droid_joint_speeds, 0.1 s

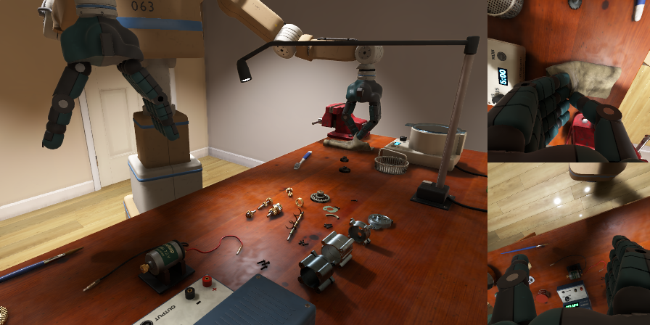R joints 52 14 57 16 -107 -82, 662 -241 968, 0 0 -100, 0 100 0, 156, tips 0 -96 181, 43 93 184, 14 93 184, -14 93 184, -43 93 184. L joints 22 46 57 44 -86 16, 483 608 829, 1 0 -100, -84 -55 0, 0, tips 0 14 181, 43 -9 184, 14 -9 184, -14 -9 183, -43 -9 183. Torso joints 608. Camera 1247 -300 1094, -83 46 -33, 48 87 0

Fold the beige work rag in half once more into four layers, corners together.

[0.00, 0.00, -0.01, 0.00, 0.01, 0.00, 0.00, 0.000, 0.000, 0.000, 0.000, 0.000, 0.000, 0.000, 0.000, 0.000, 0.000, 0.000, 0.000, 0.000, 0.000, 0.000, -0.01, 0.00, 0.01, 0.01, 0.02, 0.02, 1.00, 0.000, 0.000, 0.000, 0.000, 0.000, 0.000, 0.000, 0.000, 0.000, 0.000, 0.000, 0.000, 0.000, 0.000, 0.000, 0.000]
